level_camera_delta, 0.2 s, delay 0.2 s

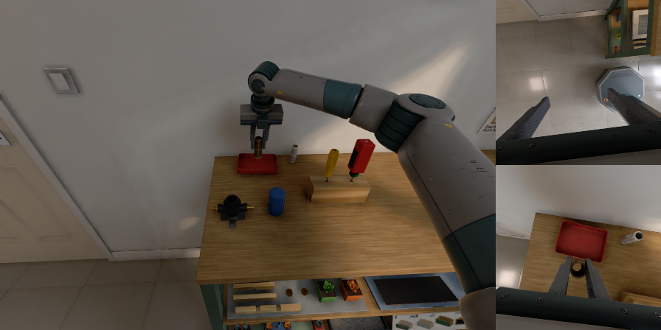R 38 368 641, -2 94 33, 100 0 6, 28. L -503 234 149, 0 100 0, 99 0 10, 128. Base. Head -6 36. Camera 521, 0 58 81, 100 0 0

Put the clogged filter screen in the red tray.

R526552553502500500494 B500500500 E501500
